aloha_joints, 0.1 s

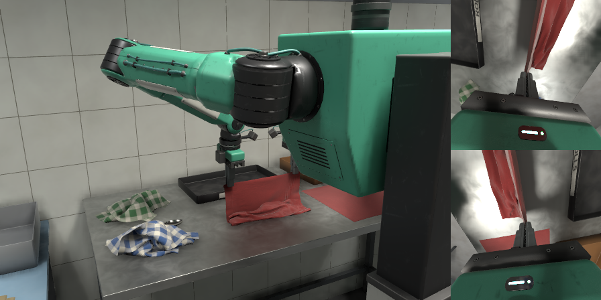R joints 82 45 -104 118 71 -75 -9, 490 -177 132, 8 -1 -100, 99 -7 8, 2. L joints 99 23 -123 110 82 -59 -5, 507 75 132, 9 -1 -100, -99 6 -9, 2. Torso joints 782. Base. Camera -508 642 567, 85 -46 -27, -48 -87 -3
[1.723, 0.410, -2.146, 1.927, 1.423, -1.025, -0.096, 0.02, 1.437, 0.777, -1.817, 2.062, 1.232, -1.309, -0.155, 0.02, 0.782, 0.000, 0.000, 0.000]

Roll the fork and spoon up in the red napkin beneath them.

[1.767, 0.421, -2.143, 1.984, 1.442, -1.037, -0.067, 0.03, 1.462, 0.793, -1.802, 2.116, 1.257, -1.342, -0.129, 0.03, 0.781, 0.000, 0.000, 0.000]
